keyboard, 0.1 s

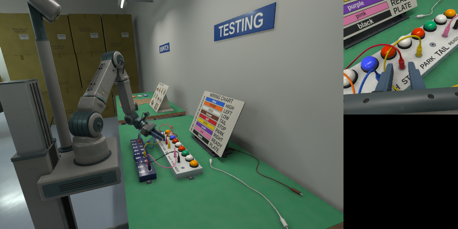R -87 443 1037, 82 51 -28, -32 0 -95, 27. Base. Camera 514, -2 28 96, 100 6 0

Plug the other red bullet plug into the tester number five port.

> a10 r15 w4 i3 e1 j1
